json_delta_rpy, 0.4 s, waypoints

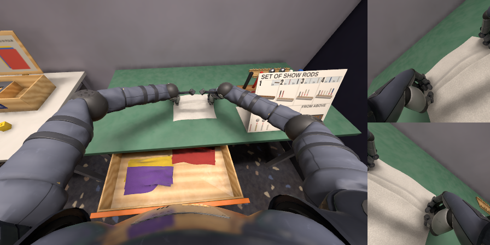R 675 -203 813, 3 3 -100, 100 -2 3, 9, tips 17 42 118, 21 62 123, 4 71 124, -12 72 121, -27 74 109. L 680 8 813, 3 -4 -100, -100 3 -3, 9, tips 17 -43 118, 21 -64 123, 4 -70 124, -12 -72 122, -28 -74 109. Base. Head -3 54. Camera 124 -4 1380, 58 -3 -81, -5 -100 0

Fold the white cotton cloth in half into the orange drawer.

{"right": {"position": {"x": -1.1, "y": 0.1, "z": -0.5}, "rotation": {"roll": -0.1, "pitch": 0.0, "yaw": 0.0}, "grip": 0.19, "thumb": {"thumb_x": -1.2, "thumb_y": -8.9, "thumb_z": 4.2}, "index": {"index_x": 0.0, "index_y": 1.7, "index_z": 1.3}, "middle": {"middle_x": 0.0, "middle_y": -1.3, "middle_z": 1.6}, "ring": {"ring_x": 0.0, "ring_y": -6.6, "ring_z": 0.0}, "little": {"little_x": 0.0, "little_y": -7.1, "little_z": 0.0}}, "left": {"position": {"x": -1.3, "y": 0.6, "z": -1.0}, "grip": 0.15, "thumb": {"thumb_x": -1.6, "thumb_y": 9.5, "thumb_z": 5.0}, "index": {"index_x": 0.0, "index_y": 0.3, "index_z": 1.6}, "middle": {"middle_x": 0.0, "middle_y": 6.2, "middle_z": 0.8}, "ring": {"ring_x": 0.0, "ring_y": 9.1, "ring_z": 0.0}, "little": {"little_x": -0.1, "little_y": 9.2, "little_z": 0.0}}, "base": {"forward": 0.1, "left": 0.0, "turn_left": 0.0}}
